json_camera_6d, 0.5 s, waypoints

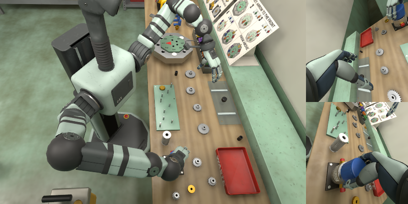R 94 237 746, -4 56 83, 63 -63 46, 71, tips 12 -3 104, 18 81 105, 3 81 105, -11 81 102. L 246 -129 823, -4 57 82, -61 -67 43, 81, tips 13 10 103, 18 -89 104, 3 -89 105, -11 -90 102. Base. Camera 845, 4 -56 -83
{"right": {"position": [0.094, 0.237, 0.746], "rotation": [-0.777, -0.538, 0.326, 0.628, -0.630, 0.458], "gripper": 0.071, "thumb": [0.012, -0.003, 0.104], "index": [0.018, 0.081, 0.105], "middle": [0.003, 0.081, 0.105], "ring": [-0.011, 0.081, 0.102]}, "left": {"position": [0.246, -0.129, 0.823], "rotation": [-0.793, 0.481, -0.374, -0.608, -0.666, 0.433], "gripper": 0.081, "thumb": [0.013, 0.010, 0.103], "index": [0.018, -0.089, 0.104], "middle": [0.003, -0.089, 0.105], "ring": [-0.011, -0.090, 0.102]}, "base": [0.000, 0.000, 0.000]}

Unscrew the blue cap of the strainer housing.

{"right": {"position": [0.097, 0.237, 0.746], "rotation": [0.291, -0.787, 0.544, 0.956, 0.265, -0.129], "gripper": 0.071, "thumb": [0.013, -0.003, 0.104], "index": [0.018, 0.081, 0.105], "middle": [0.003, 0.081, 0.105], "ring": [-0.011, 0.081, 0.102]}, "left": {"position": [0.246, -0.129, 0.823], "rotation": [-0.793, 0.481, -0.374, -0.608, -0.666, 0.433], "gripper": 0.081, "thumb": [0.013, 0.010, 0.103], "index": [0.018, -0.089, 0.104], "middle": [0.003, -0.089, 0.105], "ring": [-0.011, -0.090, 0.102]}, "base": [0.000, 0.000, 0.000]}
